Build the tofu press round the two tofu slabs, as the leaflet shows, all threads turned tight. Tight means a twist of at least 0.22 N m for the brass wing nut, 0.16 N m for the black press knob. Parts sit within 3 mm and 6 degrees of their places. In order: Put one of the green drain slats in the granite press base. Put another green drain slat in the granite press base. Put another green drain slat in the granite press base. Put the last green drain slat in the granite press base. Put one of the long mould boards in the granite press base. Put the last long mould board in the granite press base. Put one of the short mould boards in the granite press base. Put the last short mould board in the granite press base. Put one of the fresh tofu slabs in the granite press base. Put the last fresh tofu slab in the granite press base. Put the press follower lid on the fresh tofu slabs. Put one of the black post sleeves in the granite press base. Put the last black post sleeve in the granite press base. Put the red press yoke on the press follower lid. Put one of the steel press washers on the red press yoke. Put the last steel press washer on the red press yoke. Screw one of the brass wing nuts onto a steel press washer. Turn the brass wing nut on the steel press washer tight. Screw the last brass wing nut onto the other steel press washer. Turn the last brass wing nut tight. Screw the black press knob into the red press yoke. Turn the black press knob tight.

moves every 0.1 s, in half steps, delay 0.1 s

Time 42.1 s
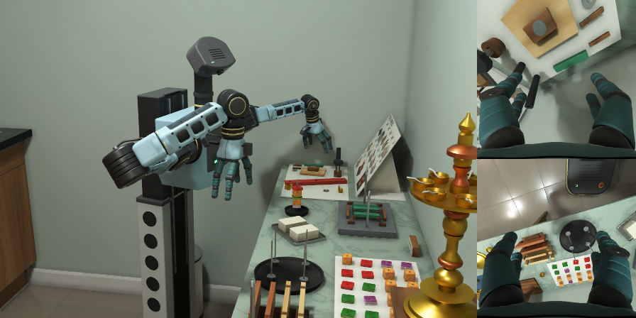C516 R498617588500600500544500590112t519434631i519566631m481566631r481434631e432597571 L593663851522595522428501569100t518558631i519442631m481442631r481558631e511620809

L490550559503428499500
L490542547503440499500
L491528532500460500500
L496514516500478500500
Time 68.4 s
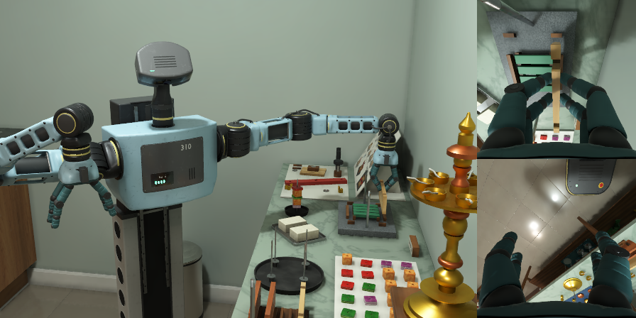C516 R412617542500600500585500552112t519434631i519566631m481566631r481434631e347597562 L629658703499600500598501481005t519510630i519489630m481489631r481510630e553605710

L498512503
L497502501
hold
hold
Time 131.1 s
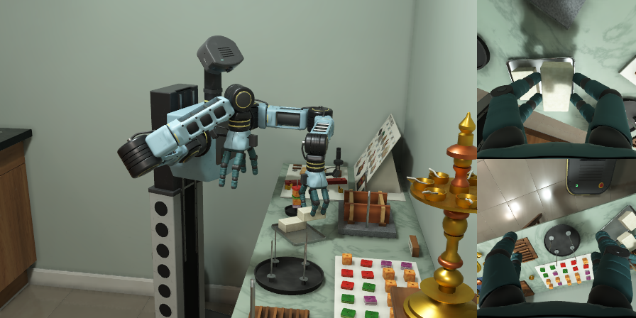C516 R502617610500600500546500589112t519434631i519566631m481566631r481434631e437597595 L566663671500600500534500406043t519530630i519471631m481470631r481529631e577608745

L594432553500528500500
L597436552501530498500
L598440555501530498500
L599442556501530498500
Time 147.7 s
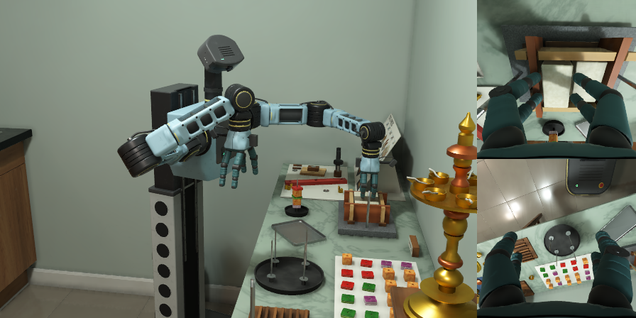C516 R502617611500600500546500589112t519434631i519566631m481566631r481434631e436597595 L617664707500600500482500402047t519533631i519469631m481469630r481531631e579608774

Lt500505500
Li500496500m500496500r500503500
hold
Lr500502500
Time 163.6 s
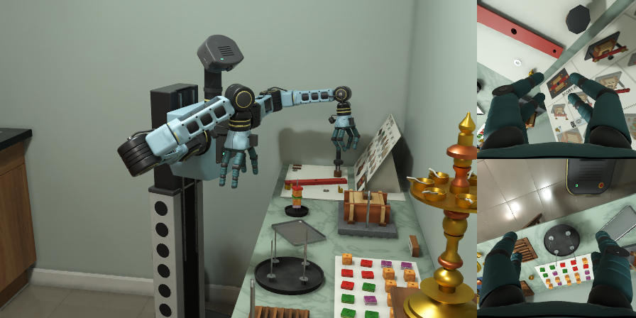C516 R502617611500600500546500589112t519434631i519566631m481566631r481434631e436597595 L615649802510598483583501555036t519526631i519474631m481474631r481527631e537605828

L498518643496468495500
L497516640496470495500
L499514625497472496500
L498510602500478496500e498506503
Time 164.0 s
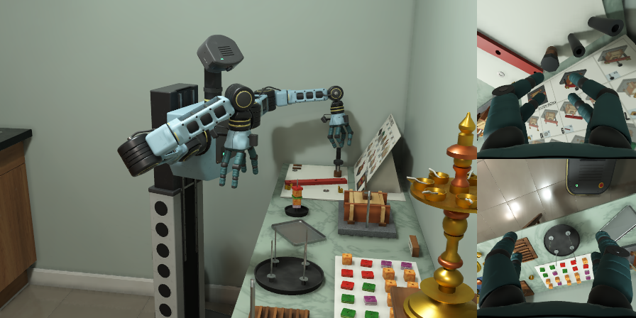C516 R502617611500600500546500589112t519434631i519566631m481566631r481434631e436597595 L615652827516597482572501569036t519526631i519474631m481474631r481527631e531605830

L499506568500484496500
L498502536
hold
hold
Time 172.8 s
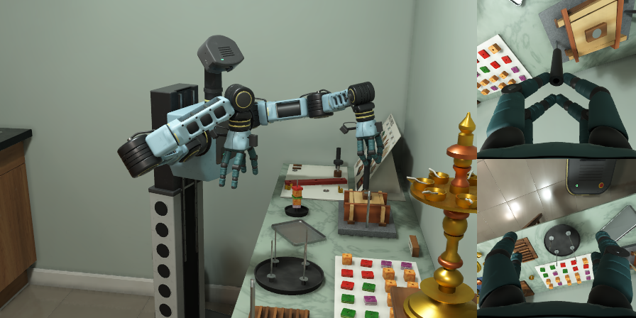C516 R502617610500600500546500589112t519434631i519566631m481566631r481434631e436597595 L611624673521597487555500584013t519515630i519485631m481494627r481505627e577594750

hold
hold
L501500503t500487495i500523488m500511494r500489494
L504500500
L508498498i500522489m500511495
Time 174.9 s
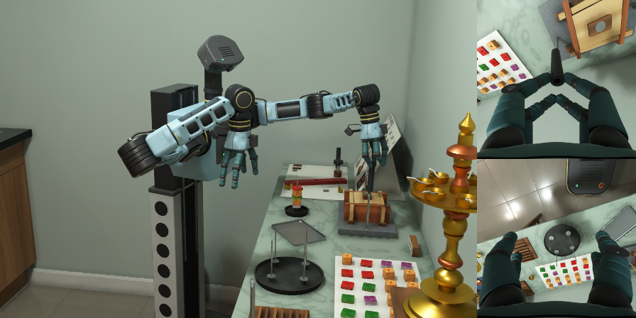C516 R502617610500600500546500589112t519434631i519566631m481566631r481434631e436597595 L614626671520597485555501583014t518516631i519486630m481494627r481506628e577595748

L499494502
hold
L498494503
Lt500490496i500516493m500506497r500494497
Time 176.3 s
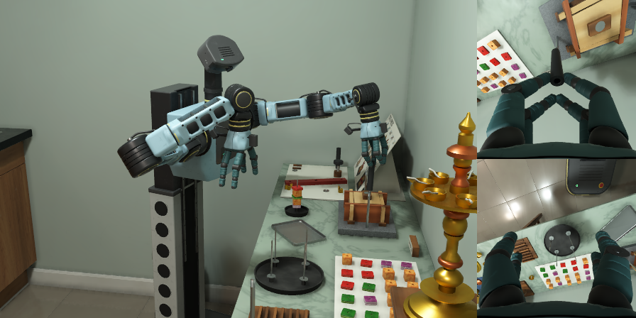C516 R502617610500600500546500589112t519434631i519566631m481566631r481434631e436597595 L614625671520597485555501583014t518516631i519486630m481494627r481506628e577594748

hold
hold
Lt500488495i500520491m500509495r500491495
L498500503504500497500i500519492m500508496r500492496
L498500503506500497500
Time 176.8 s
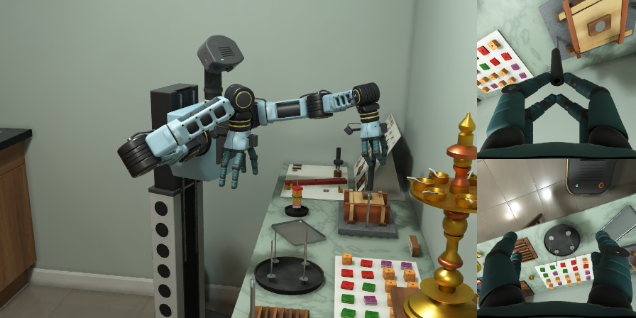C516 R502617610500600500546500589112t519434631i519566631m481566631r481434631e436597595 L614625671520597485555501583014t518516631i519486630m481494627r481506628e577594748

L497502501507500495500
L497502501
L496504503
L498504503
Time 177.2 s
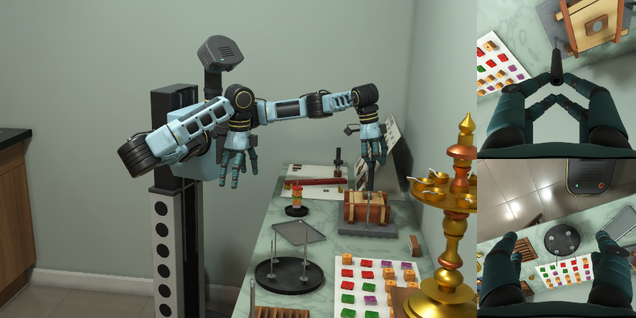C516 R502617610500600500546500589112t519434631i519566631m481566631r481434631e436597595 L614625671522597489555497583014t518515631i519485631m481494627r481506628e576594746

L498508503
L498512503
L498514503
L498512503
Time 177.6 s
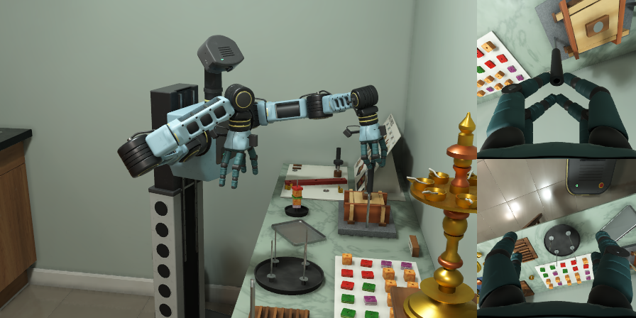C516 R502617610500600500546500589112t519434631i519566631m481566631r481434631e436597595 L613627671522597489555497583014t518515631i519485631m481494627r481506628e577595746

L501512503
L501510503
hold
L498502503
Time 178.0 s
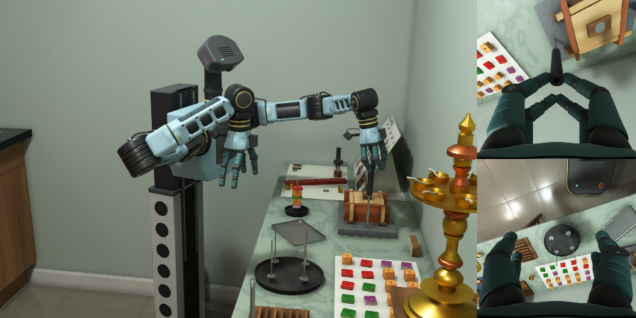C516 R502617610500600500546500589112t519434631i519566631m481566631r481434631e436597595 L614629671522597489555497583014t518515631i519485631m481494627r481506628e577596747

hold
hold
hold
L498518503
L498540503
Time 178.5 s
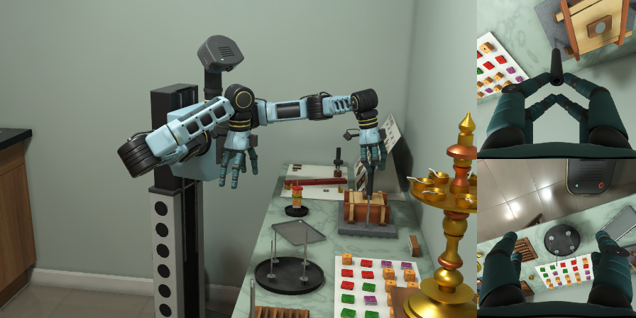C516 R502617610500600500546500589112t519434631i519566631m481566631r481434631e436597595 L614630671522597489555497583014t518515631i519485631m481494627r481506628e577596747

L500560504
L500570504
L500576504
L498578503
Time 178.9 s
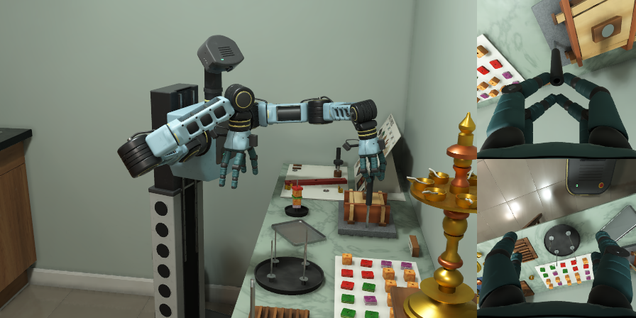C516 R502617610500600500546500589112t519434631i519566631m481566631r481434631e436597595 L614640671522597489555497583014t518515631i519485631m481494627r481506628e578600748

L498578503
L498576503
L501566503
L500554504
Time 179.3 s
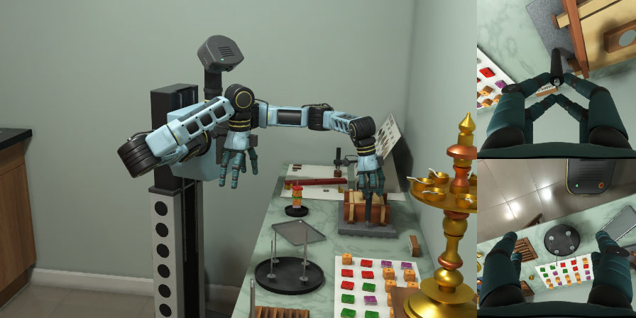C516 R502617610500600500546500589112t519434631i519566631m481566631r481434631e436597595 L614653671522597489555497583014t518515631i519485631m481494627r481506628e578606750

L498534503
hold
hold
hold
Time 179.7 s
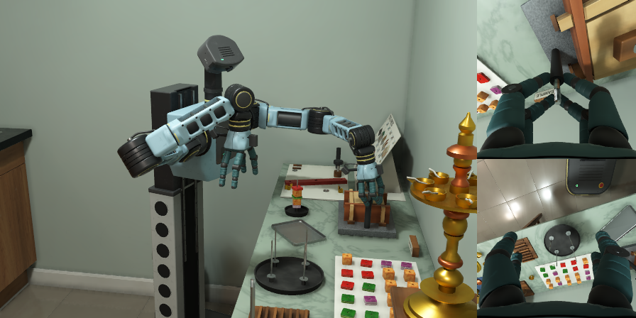C516 R502617610500600500546500589112t519434631i519566631m481566631r481434631e436597595 L614659671522597489555497583014t518515631i519485631m481494627r481506628e578610750

Lt500494498i500510496m500504498r500496498
Lt500501500i500501500m500499500r500499500
Lt500502500i500498500m500498500r500502500
Lt500504500i500496500m500496500r500504500
Lt500508500i500491500m500489501r500512501
Lm500488502r500513502
Lt500503500i500495500m500489502r500512502
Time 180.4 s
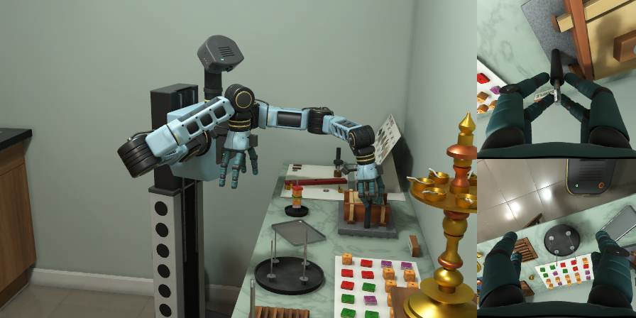C516 R502617610500600500546500589112t519434631i519566631m481566631r481434631e436597595 L614659671522597489555497583024t518521631i519481631m481489628r481510628e578610750

Lm500492502r500508502
L499482502
L499456502r500503501
L500420504
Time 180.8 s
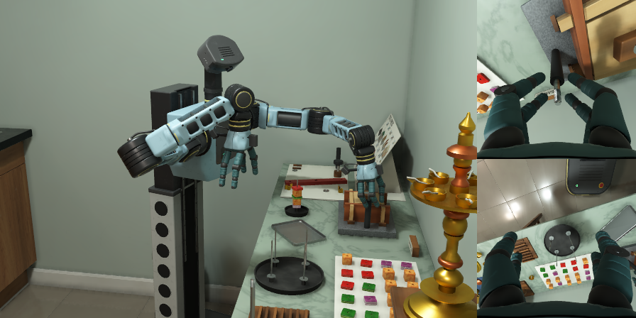C516 R502617610500600500546500589112t519434631i519566631m481566631r481434631e436597595 L614659671522597489555497583032t518524631i519476631m481478630r481522631e578609750

L499386511500498500500
L500390541500492500500
L502426586500480500500
L502470627500470500500
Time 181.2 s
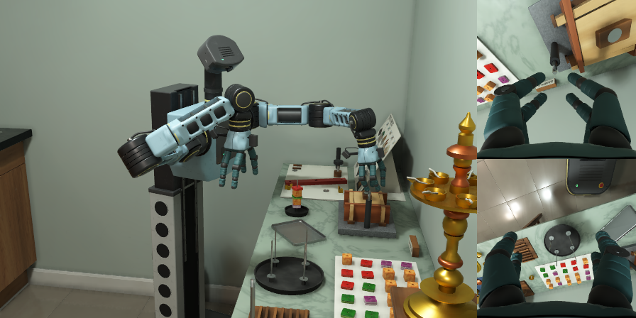C516 R502617610500600500546500589112t519434631i519566631m481566631r481434631e436597595 L614643673523597489554497584032t518524631i519476631m481477631r481523631e579603751

L505494652500466500500
L502504659500464500500
L502506659501464503500
L502508657501464503500
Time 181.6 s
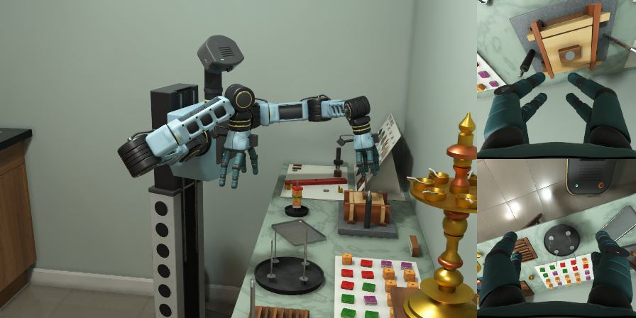C516 R502617611500600500546500589112t519434631i519566631m481566631r481434631e436597595 L614639695525597492538497593032t518524631i519476631m481477631r481524631e580603771

L503508658501464503500
L503508658502462501500
L502508659502462501500
L503510658502462501500
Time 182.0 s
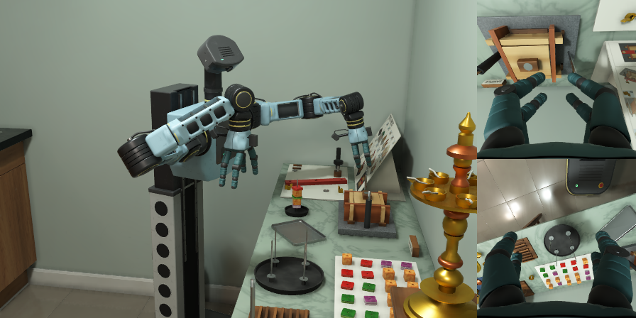C516 R502617611500600500546500589112t519434631i519566631m481566631r481434631e436597595 L615640722526597497518498598032t518524631i519476631m481477631r481524631e574604793

L502512657501464503500
L502514657499464502500
L502516657500464500500
L502516657500464500500
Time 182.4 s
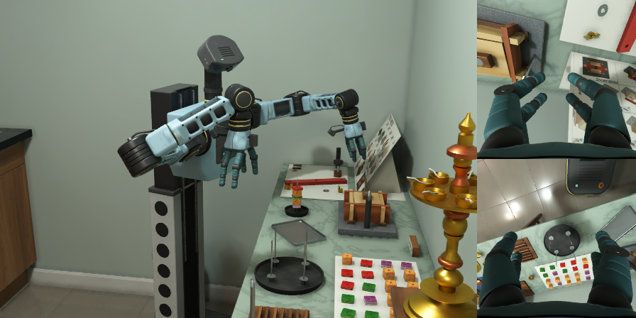C516 R502617611500600500546500589112t519434631i519566631m481566631r481434631e436597595 L615642749525597502496499600032t518524631i519476631m481477631r481524631e562605811

L503514655502464501500
L503514655502464501500
L503514655502464501500
L501514654500464500500e430500539
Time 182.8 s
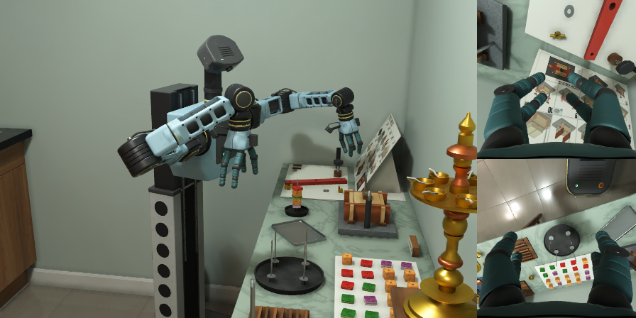C516 R502617611500600500546500589112t519434631i519566631m481566631r481434631e436597595 L616644776524597507475499597032t518524631i519476631m481477631r481524631e547605823

L501514654500464500500e439504532
L501514654501464498500
L503514655501464498500
L504514653501464498500
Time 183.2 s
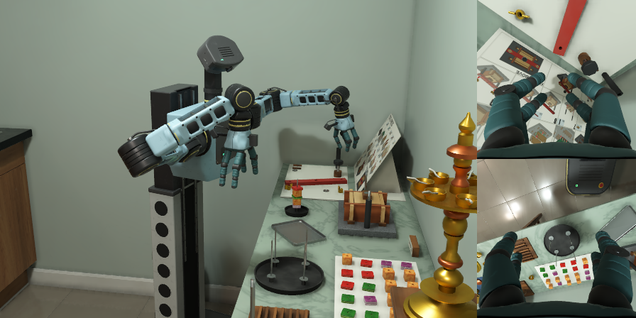C516 R502617611500600500546500589112t519434631i519566631m481566631r481434631e437597595 L616647802522597511455500589032t518524631i519476631m481477631r481524631e536605829

L504514653500464500500
L503514651503464499500
L502514648503464499500
L501512633503468499500e504508500
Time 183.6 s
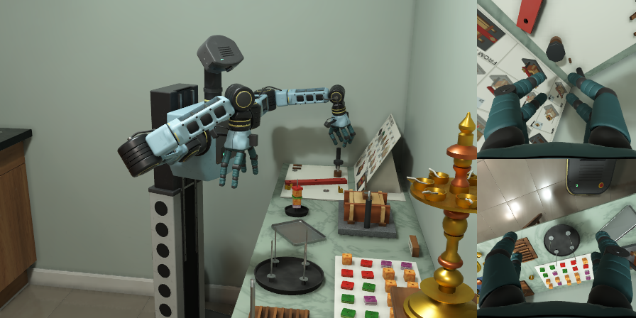C516 R502617611500600500546500589112t519434631i519566631m481566631r481434631e437597595 L616650829519597515437500578032t518524631i519476631m481477631r481524631e531604830

L500508610501474498500e511506497
L501504576501482498500
hold
hold
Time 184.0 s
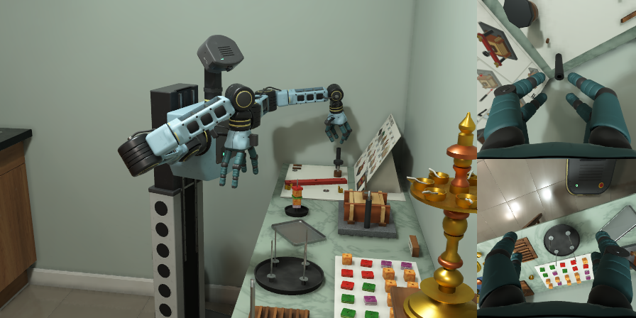C516 R502617611500600500546500589112t519434631i519566631m481566631r481434631e437597595 L616652849516597518425500566032t518524631i519476631m481477631r481524631e532605830

hold
L498498499
hold
hold
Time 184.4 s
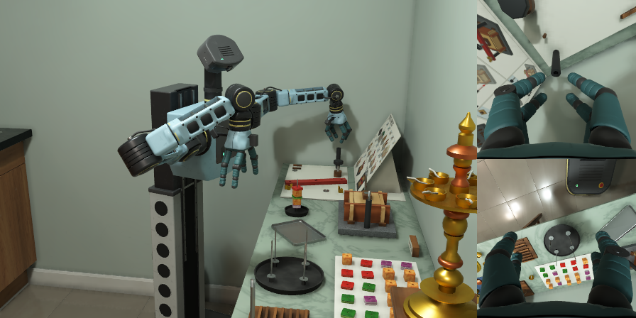C516 R502617611500600500546500589112t519434631i519566631m481566631r481434631e437597595 L617652851516597519424500565032t518524631i519476631m481477631r481524631e532605830

hold
L497498498
L496498495
hold
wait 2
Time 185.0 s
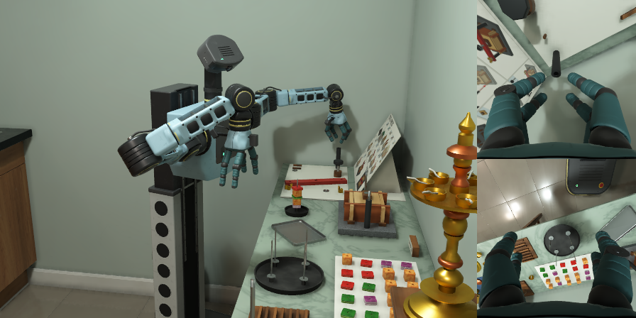C516 R502617611500600500546500589112t519434631i519566631m481566631r481434631e437597595 L616652850516597519424500565032t518524631i519476631m481477631r481524631e532605830

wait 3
L508510511
L516522520
L520536522
L517544519
L508546511
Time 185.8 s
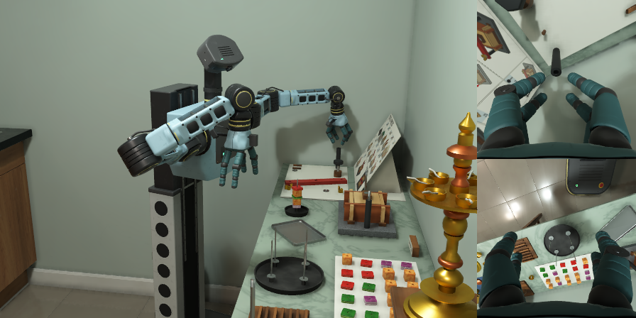C516 R502617611500600500546500589112t519434631i519566631m481566631r481434631e437597595 L619655853516597518424500565032t518524631i519476631m481477631r481524631e535605829

L502542505
L497528501
hold
L498502499500500500500
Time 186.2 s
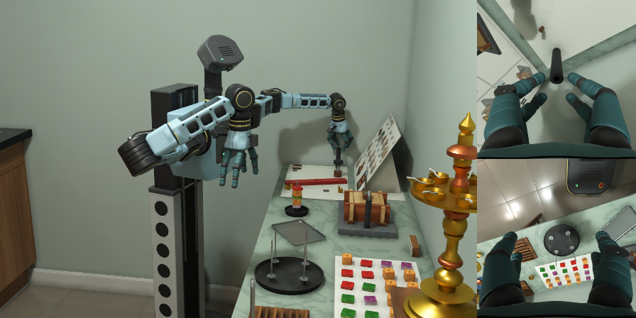C516 R502617611500600500546500589112t519434631i519566631m481566631r481434631e436597595 L620663854516597519424500565032t518524631i519476631m481477631r481524631e536605829

hold
hold
hold
Lt500490500i500510500m500509500r500495500
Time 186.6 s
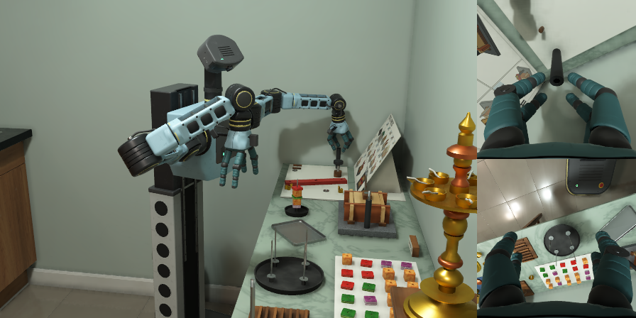C516 R502617611500600500546500589112t519434631i519566631m481566631r481434631e437597595 L620663854516597519424500565032t518524631i519476631m481477631r481524631e537605828

hold
Lt500495500i500504500m500504500r500495500
Li500504500m500504500r500495500
Li500499500r500495500
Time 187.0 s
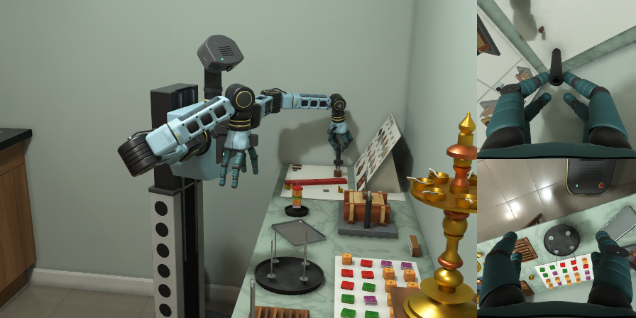C516 R502617611500600500546500589112t519434631i519566631m481566631r481434631e437597595 L620663854516597519424500565018t518516631i519482631m481484631r481519631e537605828

Lt500494498i500508498m500507498r500493498
Lt500483493i500523490m500521490r500479490
Lt500475487i500536478m500532479r500468480
Lm500526482r500474483
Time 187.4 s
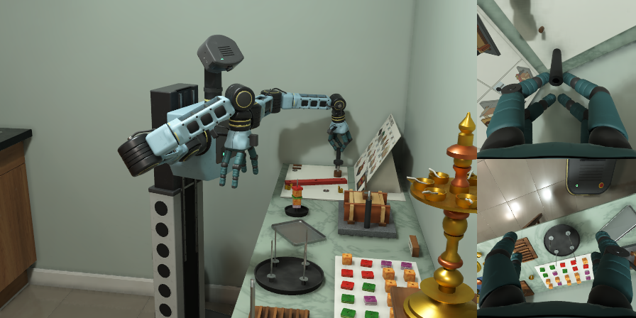C516 R502617611500600500546500589112t519434631i519566631m481566631r481434631e437597595 L620663854516597519424500565014t518514630i519484631m481495627r481507627e537605828

Lt500479490i500533481m500520488r500480488
Lt500481491i500531483m500518490r500482490
Lt500482492i500530484m500517491r500483491
Li500529485m500516491r500484491
Lt500483493i500527486m500515492r500485492
L496494500t500485494i500525488m500513493r500487493
L497468498i500524489m500512494r500488494
L497438494500502500500t500486494i500523489m500511494r500489494
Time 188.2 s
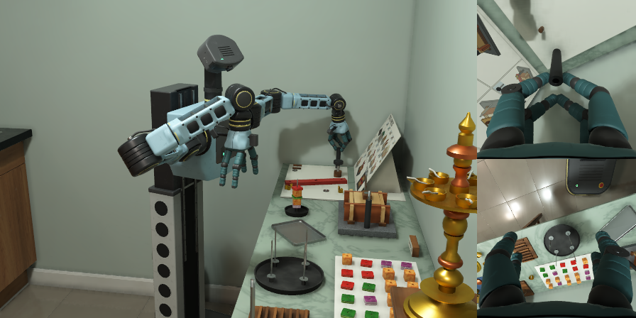C516 R502617611500600500546500589112t519434631i519566631m481566631r481434631e436597595 L620663854516597519424500565013t518514630i519484631m481496627r481506627e536605828

L498408471500510500500t500487495i500522490m500510495r500490495
L497392443500518500500i500521490m500509495r500491495
L498394409500530500500i500521491r500491496
L496406383500538500500t500488496m500508496r500492496e502502501
